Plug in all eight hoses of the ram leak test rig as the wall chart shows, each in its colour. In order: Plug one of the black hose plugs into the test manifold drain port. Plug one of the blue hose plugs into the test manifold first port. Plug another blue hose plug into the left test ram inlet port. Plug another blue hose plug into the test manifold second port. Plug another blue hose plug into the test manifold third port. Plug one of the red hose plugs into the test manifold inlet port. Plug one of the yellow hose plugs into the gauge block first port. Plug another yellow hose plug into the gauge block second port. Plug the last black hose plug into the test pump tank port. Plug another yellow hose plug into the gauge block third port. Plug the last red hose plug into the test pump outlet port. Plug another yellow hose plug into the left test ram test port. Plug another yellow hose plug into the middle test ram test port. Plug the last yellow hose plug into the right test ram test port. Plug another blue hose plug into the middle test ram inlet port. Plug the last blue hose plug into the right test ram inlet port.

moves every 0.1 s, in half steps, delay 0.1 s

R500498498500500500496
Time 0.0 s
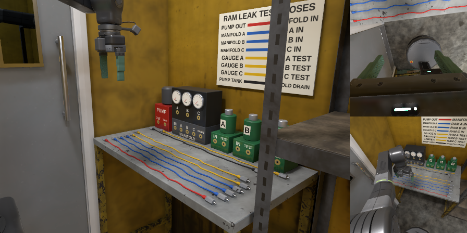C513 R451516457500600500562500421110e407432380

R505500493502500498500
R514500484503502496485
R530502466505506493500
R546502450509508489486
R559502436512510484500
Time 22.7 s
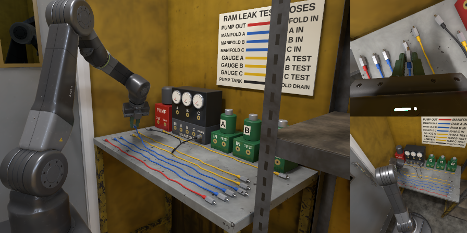C513 R456576539485585551596500529015e426471445

R551480490500536498500
R553484489500538498500
R555490491502538500500
R555494491502538500500
R555500489500536500500
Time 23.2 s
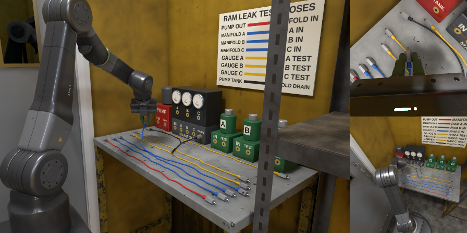C513 R470573537503585553600500495015e426470442

R553504489500536500500
R555508491500538500500
R555508491500538498500
R555510489500538498500
R553510491500538500500
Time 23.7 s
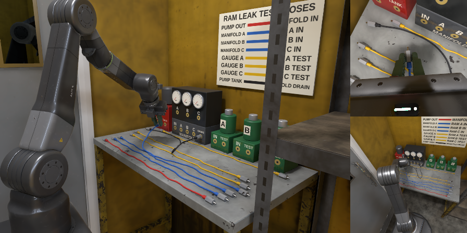C513 R483575535519585549593500464015e428471444

R550510494500538500500
R546512498502536500500
R537516506502536498500
R529520510500536498500
R524522515500532500500
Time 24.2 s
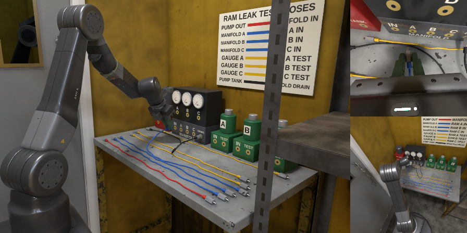C513 R496580536536585538574499433015e432476452

R520520516502526500500
R513512510502516500500
R509504507500508500500
hold
R502500498
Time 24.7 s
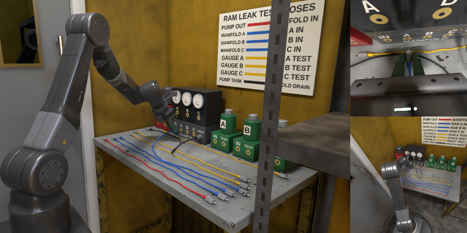C513 R500583539541585533564499423015e434479458

hold
R500498498
R500498500
R505500505
R511500509500500502500
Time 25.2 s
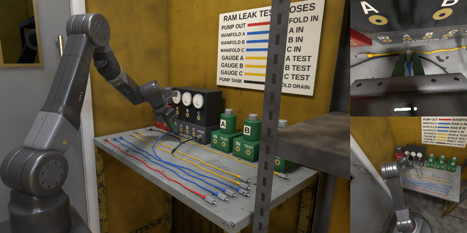C513 R500583539541585533564499423015e434479458

R516498512
R518498512
R518498512
R515498510
R516498512
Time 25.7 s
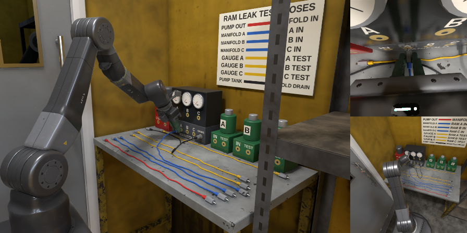C513 R504583542540586533564500423015e437482460

R518498514
R518498512
R511498509
hold
hold
R504498501
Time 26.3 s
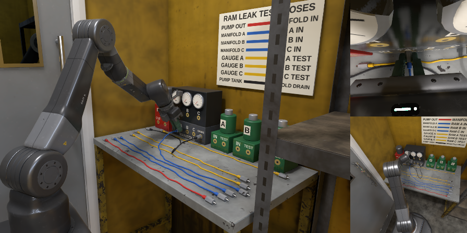C513 R505583543539586532564500423015e438483462

R497498494
R495498495
hold
hold
R500498496500500500514
R502498498500500500510
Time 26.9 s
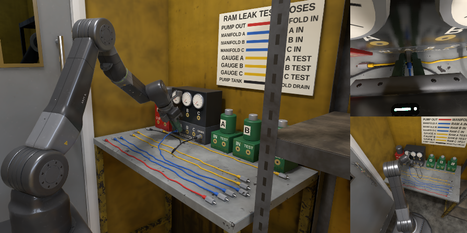C513 R505583543540585533564500423015e437482461

hold
hold
hold
hold
hold
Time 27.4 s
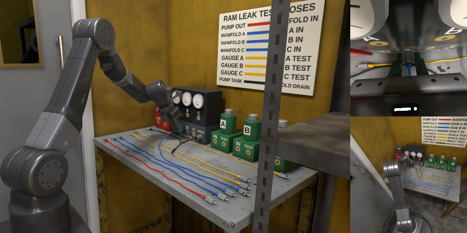C513 R505583543540585533564500423025e437482461

hold
R496492497
R493484491500502500500
R488470481500508500500
R486462469500514500500
R492464449500522500500
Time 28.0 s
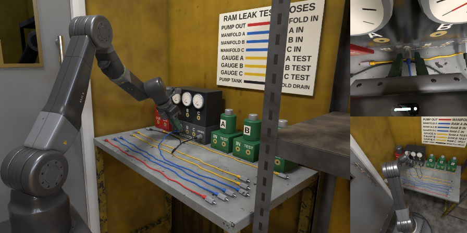C513 R503579541541585532561500421025e436480459

R503472429500528500500
R520486413500532500500
R534496403500534500500
R540500398500534500500
R540500396500534500500
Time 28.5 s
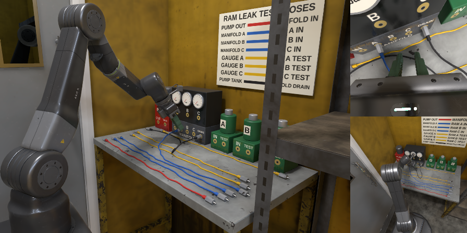C513 R508575517549585518534500406025e433473446

R538502397500534500500
R538502397500534498500
R538502397500534498500
R540502398500534500500
R540502398500534500500
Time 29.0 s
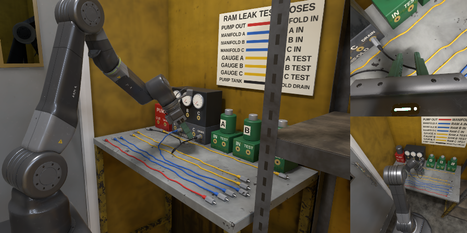C513 R517576492552585504507501400025e435471439

R540502396500534500500
R538500397500532498500
R538500399500532498500
R538502399500534500500
R540502398500534500500
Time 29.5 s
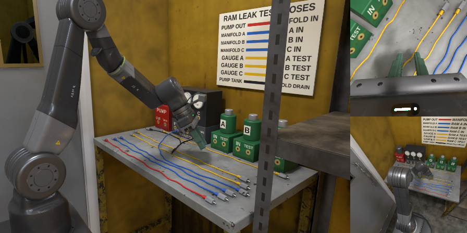C513 R529576462551585487473501404025e440469431

R540502398500534498500
R538500399500534498500
R538502401498534500500
R536504403498534500500
R533508409500534498500
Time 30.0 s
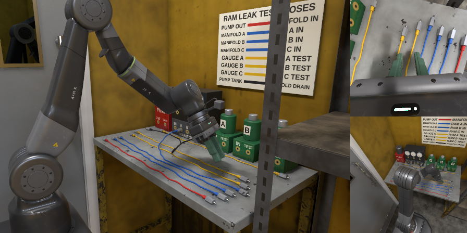C513 R538577438545585473447501415025e445470426

R530510418500532498500
R528514430500530498500
R521516443500528500500
R513512460498520500500
R509506475498512498500
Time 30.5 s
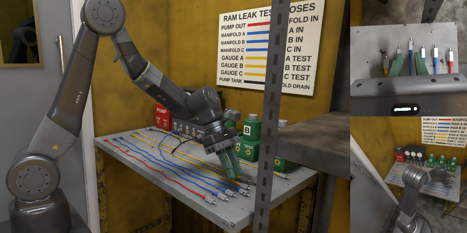C513 R545581418536585462426502433025e455473424

R503502488500506498500
R500500496500502500500
hold
hold
hold
hold
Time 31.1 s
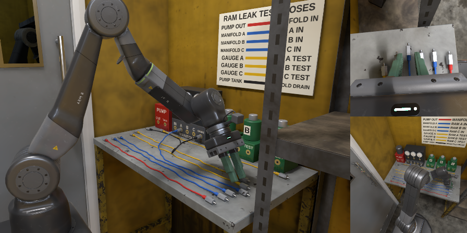C513 R546582416535585460423502436025e457474423

R496498502
hold
hold
hold
R501506496502502498500
R505514491503506496500
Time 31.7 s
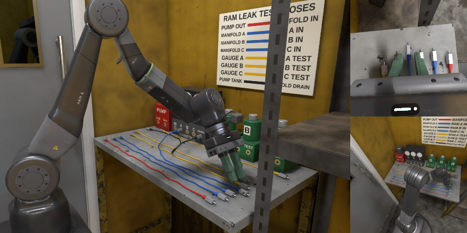C513 R546582416535585460423502436025e457474423

R508526487505508493500
R512532484505506493500
R510528485
R507518491
R501508496500502500500
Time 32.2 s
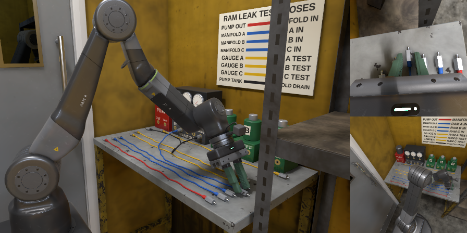C513 R549589413537585461420507440025e463477423

hold
hold
R498498500500500500475
hold
hold
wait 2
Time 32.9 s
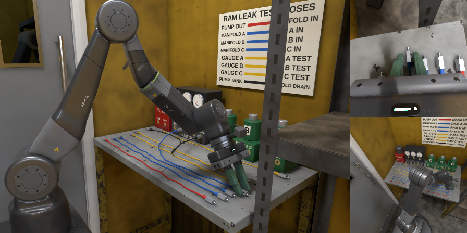C513 R549590413536585461420507441015e463477423

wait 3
R498490500500498500500
R496480502500496500500
R494466513500490500500
R491454523500482500500
R488444536500474500500
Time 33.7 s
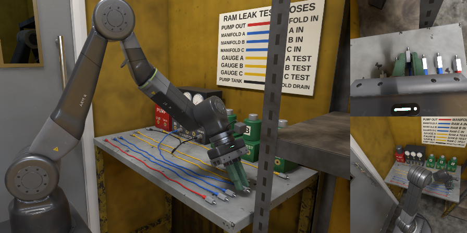C513 R549585415538585463423506436015e458474422

R484442546500466500500
R481450557498464500500
R480458563498462500500
R478470571498462502500
R477476577500462502500
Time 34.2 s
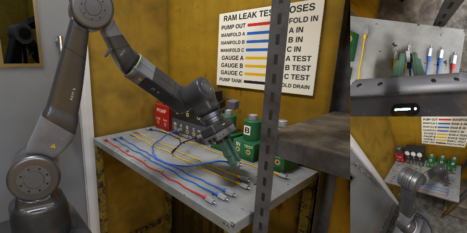C513 R545573427547584474444505417015e447470421

R476482580500462500500
R476484580500462500500
R476490580498462502500
R476494580498462500500
R476502580500460500500
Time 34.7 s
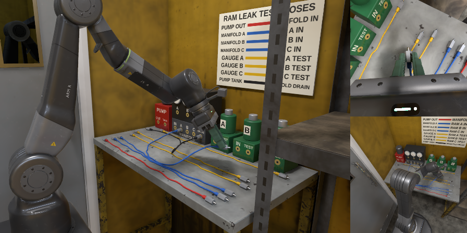C513 R539568451552585492480503402015e439468424

R476508580500460500500
R477512579500462500500
R476514580498462500500
R476516580498462500500
R477516577500462500500
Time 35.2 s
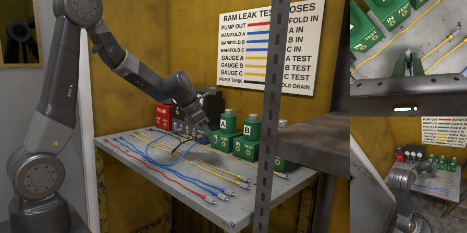C513 R533571472552585510516502401015e439469429

R479516575500462500500
R481518573500462500500
R492524563498462500500
R504528552498462500500
R515530537500468500500
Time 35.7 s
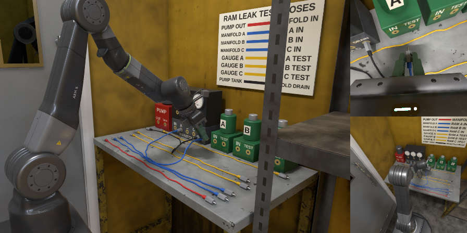C513 R530577492546585526549500413015e443472436

R519526524500474500500
R516518514500482500500
R511510509
R504502503500498498500
hold
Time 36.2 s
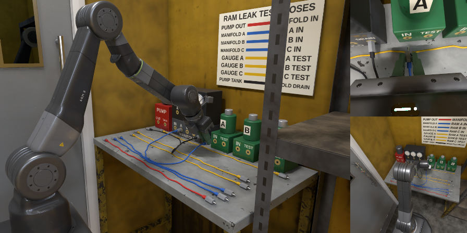C513 R534582497541585533563500423015e448475440

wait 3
R500498498
hold
R500498496
hold
hold
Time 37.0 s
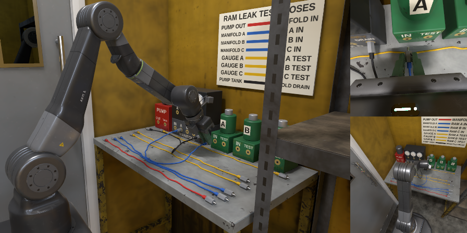C513 R534582497541585533563500423015e448475440

hold
R507500505500498502500
R514500512
R516500514498500502500
R514498512
R514498512
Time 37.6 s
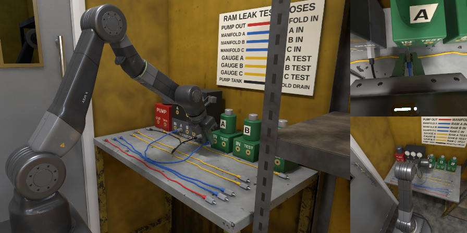C513 R537583500540586533564500423015e451477442

R516498512
R516498512
R518498514
R516498514
hold
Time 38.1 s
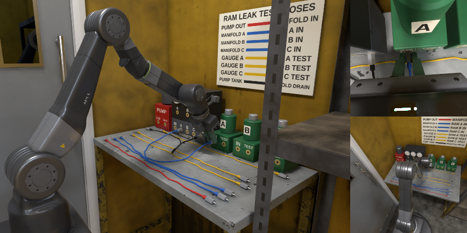C513 R540583502538587532564500423015e453479444

hold
R502498502
R496498497
R495498495
hold
hold
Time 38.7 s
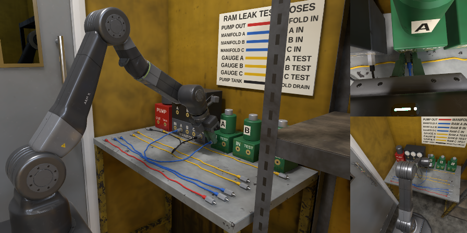C513 R540583502540586533564500423015e452478443

R498498498500500500514
R500498500500500500510
hold
hold
hold
hold
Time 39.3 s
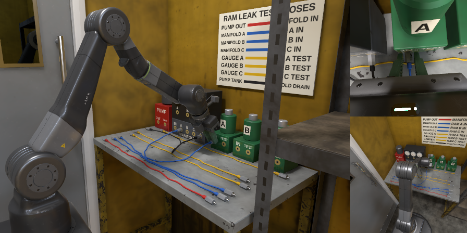C513 R540583502540586533564500423025e452478443

hold
hold
R496492497
R491482491500498500500
R478470487500490500500
R464460484500482500500
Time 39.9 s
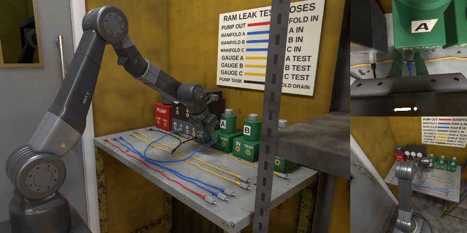C513 R538580500539586534566500425025e450476441

R442460489500474500500
R421466496500466500500
R404478504500462500500
R395484511500462500500
R389488516500460500500
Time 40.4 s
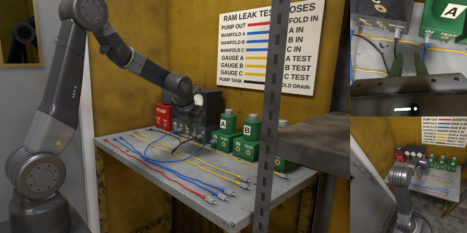C513 R516572500527585544586499448025e437469431

R387490516500460502500
R387490516500460502500
R389490518500460500500
R390490520500460500500
R392492525500460502500
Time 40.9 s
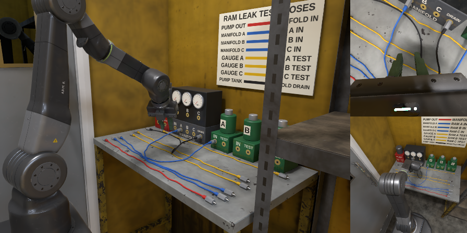C513 R487569506510585551598499482025e425465424

R398494539500460502500
R403496550500460502500
R407498560500460502500
R411500565500458502500
R417508563500458502500
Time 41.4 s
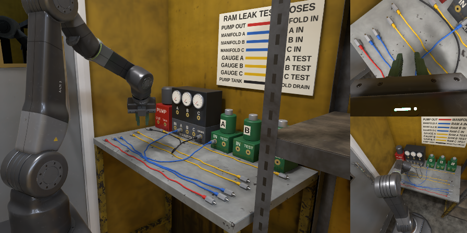C513 R461569520490585551598500519025e422465427

R422516556502460502500
R431528543502460502500
R439540532500460500500
R448544522500464500500
R456542516500468502500
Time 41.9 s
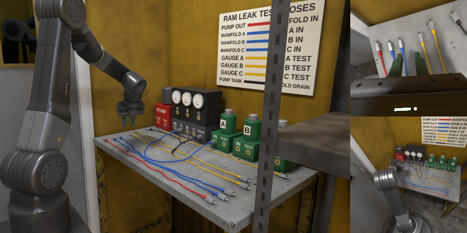C513 R445576530474585545586500550025e423468437

R469530508500476502500
R482518504502486500500
R492508501502494500500
hold
R500498498
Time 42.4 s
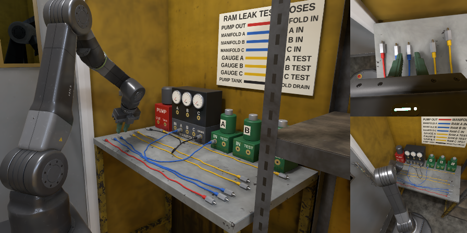C513 R439582532467585541578500563025e425471445

hold
R498500498
R496506502
R493516507500504500500
R489526511500506500500
R488532514500506498500
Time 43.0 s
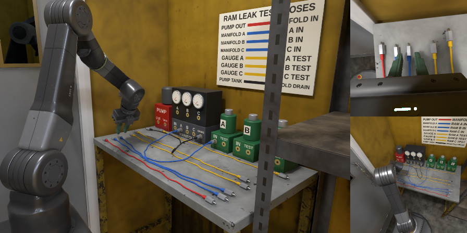C513 R438584534468585542579500562025e424472448

R490528513
R493518507502500500500
R496508502
hold
hold
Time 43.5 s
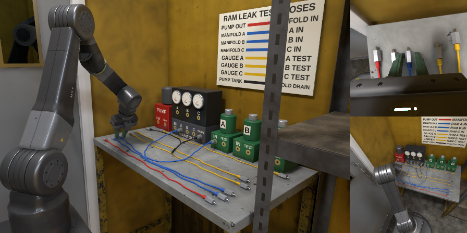C513 R436590536469585543580499560025e424474452

R502496498500500500475
hold
R500498498
hold
hold
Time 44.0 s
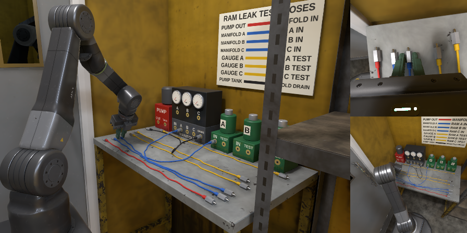C513 R436590536469585543580499560015e425474452

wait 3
R502492498500502500500
R504482498500504500500
R511466495500510500500
R521456493500518500500
R533446492500528500500
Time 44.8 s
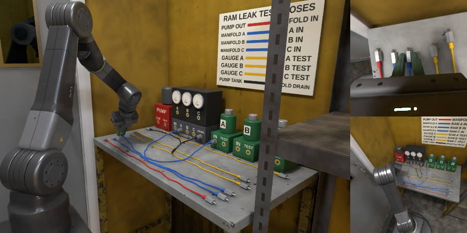C513 R438585536471585544583499556015e424473449

R543444491500534500500
R551448490502538500500
R557456489500540500500
R565464488500540500500
R571472487500540500500
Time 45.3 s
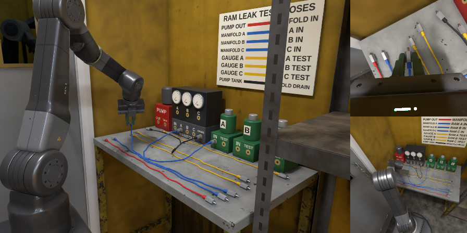C513 R453571533489585552598500522015e422468436

R573480487500540500500
R575484487500540498500
R575494487500538498500
R575502485500538500500
R575510487500540500500
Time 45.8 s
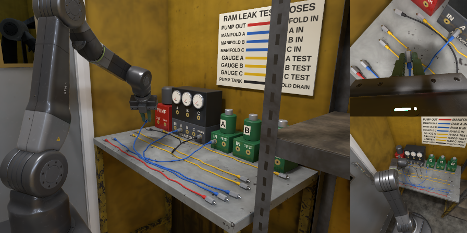C513 R471568530506585552599500489015e424467435

R577514487500540498500
R575518487500540498500
R575520487502540500500
R571520489502540500500
R567520492500540498500
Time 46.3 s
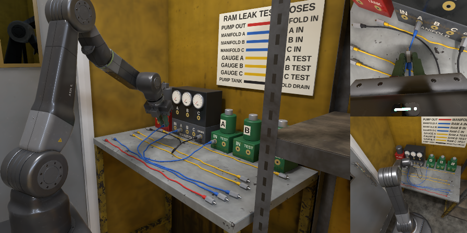C513 R491573527524585547589500454015e429470439

R558524499500538498500
R547528508500538500500
R536528514500534500500
R526526517502528498500
R518518514502518498500
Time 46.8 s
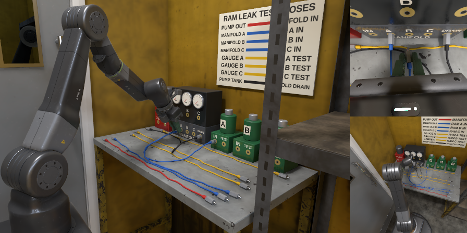C513 R505580528538585536569500427015e435475449

R511510509500508500500
hold
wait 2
R500498498
hold
R507500505
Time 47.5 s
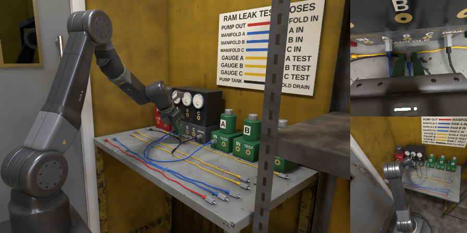C513 R507583530541585534564500423015e437478453

R513500510500500502500
R516498512
R516498512
R516498512
R516498512
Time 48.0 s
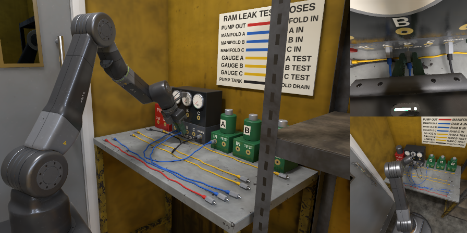C513 R510583533540585533564500423015e439480456

R516498514
R518498514
R516498514
hold
hold
